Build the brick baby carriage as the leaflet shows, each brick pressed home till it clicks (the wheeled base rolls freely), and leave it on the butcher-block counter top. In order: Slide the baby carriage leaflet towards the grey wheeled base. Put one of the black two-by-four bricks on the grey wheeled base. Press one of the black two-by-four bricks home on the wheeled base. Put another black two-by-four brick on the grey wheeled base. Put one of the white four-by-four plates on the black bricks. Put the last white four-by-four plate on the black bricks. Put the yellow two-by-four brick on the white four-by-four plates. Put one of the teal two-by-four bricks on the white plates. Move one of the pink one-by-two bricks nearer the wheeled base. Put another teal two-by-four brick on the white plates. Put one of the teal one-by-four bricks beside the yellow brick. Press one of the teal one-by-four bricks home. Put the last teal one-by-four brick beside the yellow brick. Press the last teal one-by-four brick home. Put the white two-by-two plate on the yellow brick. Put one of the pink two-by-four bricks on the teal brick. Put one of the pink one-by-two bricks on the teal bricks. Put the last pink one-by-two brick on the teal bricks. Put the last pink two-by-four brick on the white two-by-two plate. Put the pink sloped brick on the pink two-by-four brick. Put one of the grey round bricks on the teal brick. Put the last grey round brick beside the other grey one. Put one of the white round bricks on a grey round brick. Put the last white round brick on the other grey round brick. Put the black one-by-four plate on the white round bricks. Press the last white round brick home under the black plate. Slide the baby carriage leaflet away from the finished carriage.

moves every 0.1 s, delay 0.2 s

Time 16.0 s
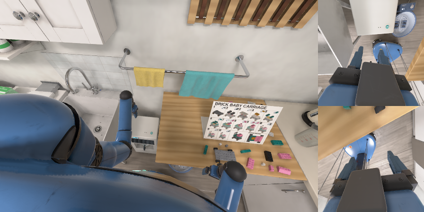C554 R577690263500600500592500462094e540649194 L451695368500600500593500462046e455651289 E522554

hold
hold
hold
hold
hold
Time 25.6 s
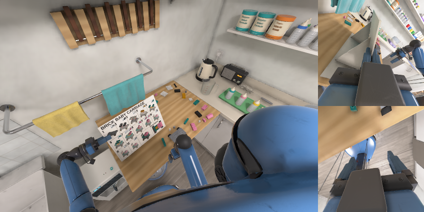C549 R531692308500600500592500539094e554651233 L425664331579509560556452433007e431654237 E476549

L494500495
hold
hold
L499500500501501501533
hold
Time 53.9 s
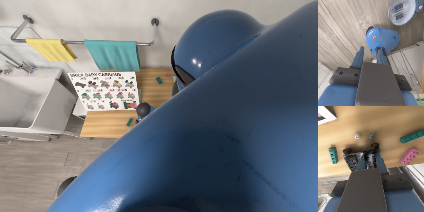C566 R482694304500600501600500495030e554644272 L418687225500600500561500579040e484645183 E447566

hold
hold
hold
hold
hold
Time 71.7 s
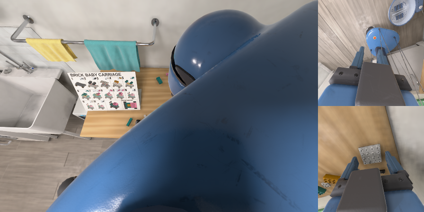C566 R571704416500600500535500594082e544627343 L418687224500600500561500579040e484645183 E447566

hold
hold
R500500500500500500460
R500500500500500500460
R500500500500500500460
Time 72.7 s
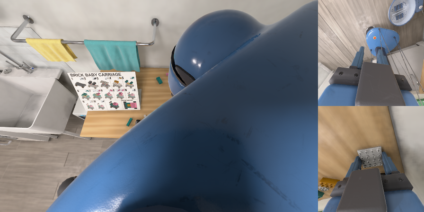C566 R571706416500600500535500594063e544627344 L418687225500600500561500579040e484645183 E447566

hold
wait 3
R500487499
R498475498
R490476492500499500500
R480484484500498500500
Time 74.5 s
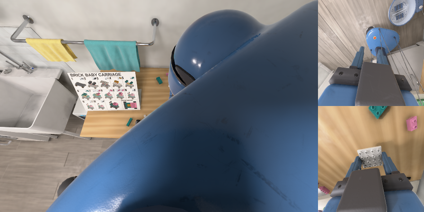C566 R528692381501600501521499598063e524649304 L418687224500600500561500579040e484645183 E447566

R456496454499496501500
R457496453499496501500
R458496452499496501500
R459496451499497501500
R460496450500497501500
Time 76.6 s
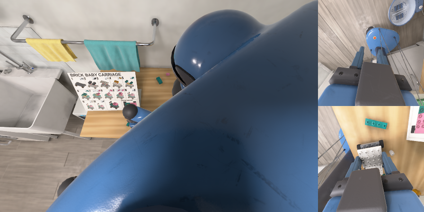C566 R466689301500600500505500600063e541649280 L418687224500600500561500579040e484645183 E447566

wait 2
R500504500
R501509500500499500500
R501508500
R501503500
R501501500
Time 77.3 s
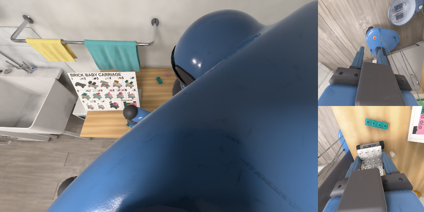C566 R467692301501600500504500600063e541649280 L418687224500600500561500579040e484645183 E447566

R500502500
R500502500
R500503500
R501505500
R501509500500500500500
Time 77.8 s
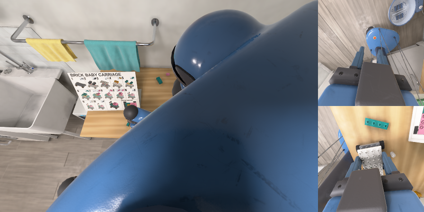C566 R466693301500600500504500600063e542649280 L418687225500600500561500579040e484645183 E447566

R501512500
R501514500
hold
hold
hold
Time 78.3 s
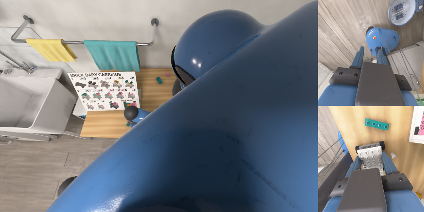C566 R466694302499600500505500600063e542649281 L418687225500600500561500579040e484645184 E447566

hold
R502511500
hold
R502509500
R502504500
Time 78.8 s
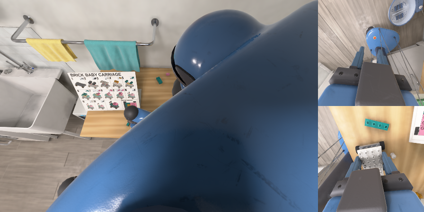C566 R466694302499600500505500600063e542649281 L418687225500600500561500579040e484645184 E447566

R502501500500500499514
R501500500500500499513
hold
hold
hold
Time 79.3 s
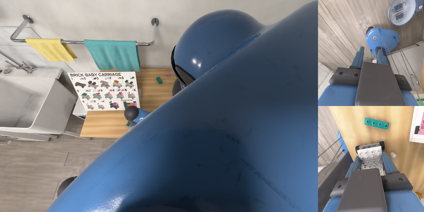C566 R467694301500600500505500600066e543649280 L418687224500600500561500579040e484645183 E447566

hold
R500498500
R499492500
R501488503500501500506
R506490512500503500500
R512494524500505500500
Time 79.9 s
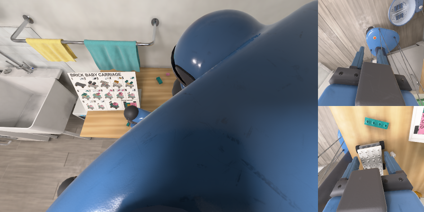C566 R467692301500600500505500600076e542649280 L418687224500600500561500579040e484645183 E447566

R518498537500507500500
R522500546500510500500
R526501551500512500500
R530501553501512499500
R533502552501512499500
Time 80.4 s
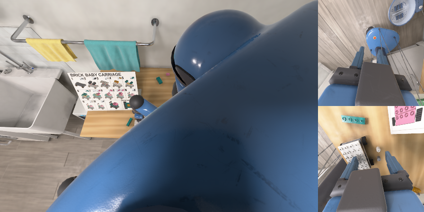C566 R474689316500600499516501599082e540649275 L418687225500600500561500579040e484645183 E447566

R536503550501512499500
R541504546501512499500
R545504542501512499500
R549503538501511499500
R552502533501511499500
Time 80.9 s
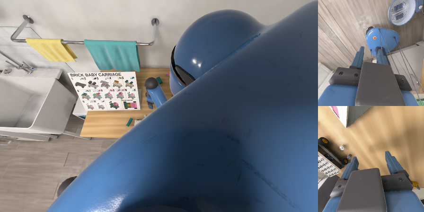C566 R494691344500600499538501592082e529650274 L418687224500600500561500579040e484645183 E447566

R554502528501511499500
R556503523501510499500
R558503519501509499500
R560502516501508499500
R561502512500508499500
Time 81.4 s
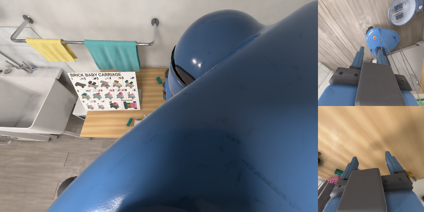C566 R523692360499600499557501582082e523651282 L418687224500600500561500579040e484645183 E447566

R561502508500508499500
R561502506500507499500
R558501504500506498500
R551501503500506498500
R540503501500504499500
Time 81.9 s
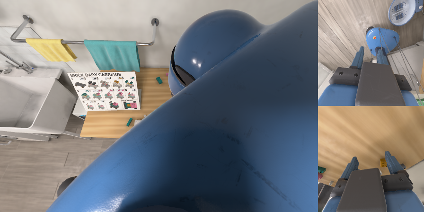C566 R559694366499600500569501572082e528650295 L418687224500600500561500579040e484645183 E447566

R524508500500502499500
R511510500
R504505501
hold
hold
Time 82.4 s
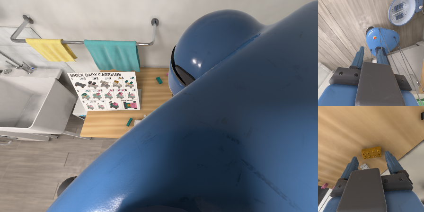C566 R574697366500600500573500569082e532650299 L418687224500600500561500579040e484645183 E447566

R500500500
hold
hold
R500508500
R499516500
R499517499
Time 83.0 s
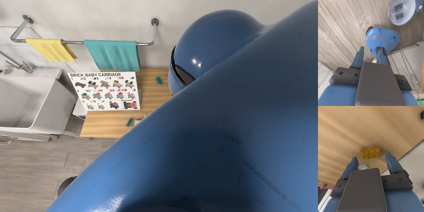C566 R575697366500600500573500569082e532650299 L418687224500600500561500579040e484645183 E447566

R500514500500500500460
R500509500500500500460
R500503500500500500460
hold
R500500500
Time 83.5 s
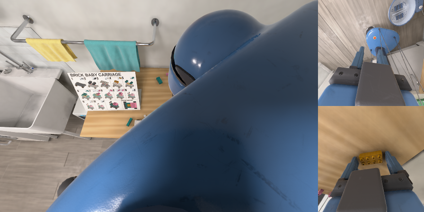C566 R574705366500600500573500569082e531650299 L418687224500600500561500579040e484645183 E447566

hold
hold
R500500500500500500460
R500500500500500500460
R500500500500500500490
R500500500500500500490
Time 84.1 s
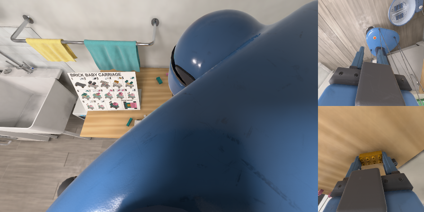C566 R574705366500600500573500569062e531650299 L418687224500600500561500579040e484645183 E447566

R500500500500500500490
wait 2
R500487500
R497476500501501500500
R488477499500502500500
R477484499499503501500
R462490498500504501500
R450493498500506500500
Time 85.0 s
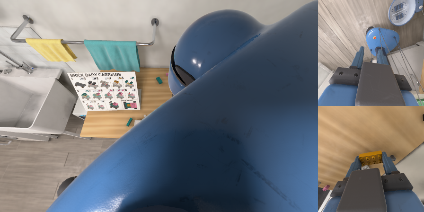C566 R571696366500600500574500567062e531650298 L418687224500600500561500579040e484645183 E447566

R443494496500507500500
R440494494500507501500
R440494492500508501500
R441494490500509501500
R441494487500509501500
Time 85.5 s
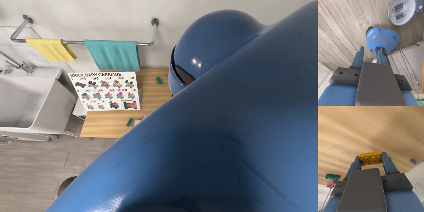C566 R542692364501600500582499557062e524651289 L418687224500600500561500579040e484645183 E447566

R441494484500509501500
R443494481500510501500
R445495477500511501500
R447495471500511501500
R449494466500511502500
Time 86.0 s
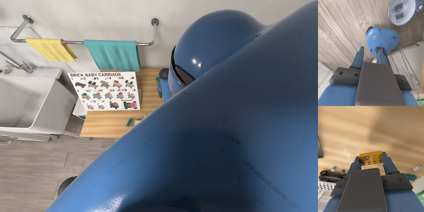C566 R509689356501600500591499542062e524651281 L418687224500600500561500579040e484645183 E447566

R454494461499512502500
R459495456499513501500
R466496451499513501500
R472497447499513501500
R480497443499512501500
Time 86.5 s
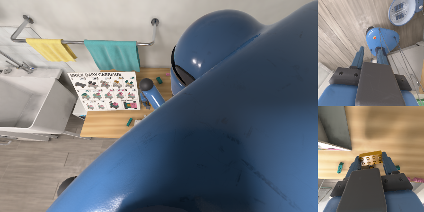C566 R484686335501600501598499520062e530650276 L418687224500600500561500579040e484645183 E447566

R487498443499511501500
R493499450499510501500
R497500459499508501500
R499506473499505500500
R499511487499503500500
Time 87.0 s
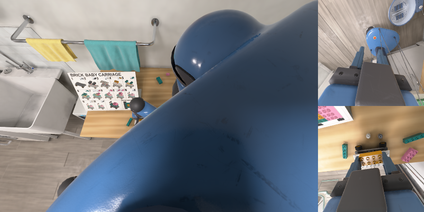C566 R475685304500600501600500498062e547647276 L418687225500600500561500579040e484645183 E447566

R499508495
hold
hold
hold
hold
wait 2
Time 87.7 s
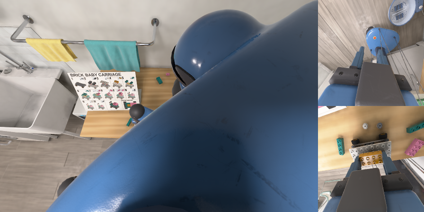C566 R475688301500600500600500495062e549647277 L418687224500600500561500579040e484645183 E447566

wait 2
R500502500
R500503500500499500500
R500503500
R500502500
R500502500
hold
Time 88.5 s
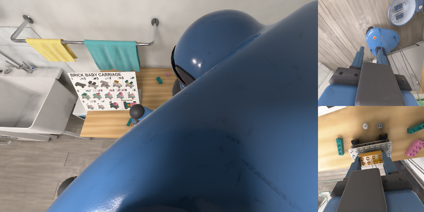C566 R475689301500600500600500496062e549647277 L418687224500600500561500579040e484645183 E447566

R500501500
R500503500
R500505500
R501508500
R501512500
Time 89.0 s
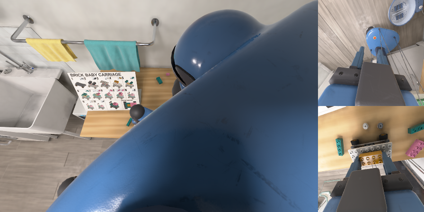C566 R474690301500600500600500496062e549647277 L418687225500600500561500579040e484645183 E447566

R501514500
R501513500
hold
hold
hold
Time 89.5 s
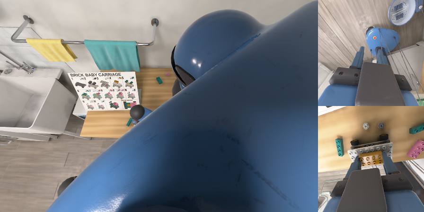C566 R474691301499600500600501496063e549647278 L418687225500600500561500579040e484645184 E447566

R502506500
R502501500500500500514
R501500500500500500513
hold
hold
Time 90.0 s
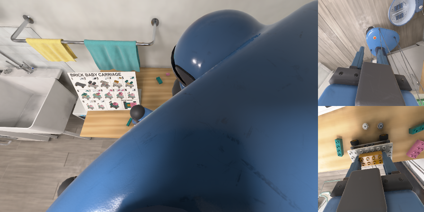C566 R475691301500600500600500496062e550647277 L418687224500600500561500579040e484645183 E447566

hold
hold
R500499500
R500490500
R500481501
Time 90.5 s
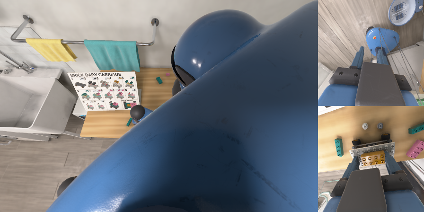C566 R475691301500600500600500496075e550647277 L418687225500600500561500579040e484645183 E447566

R501480505500497500500
R503484512500492500506
R506492526500485500500
R510499539501478500500
R513503548501472500500
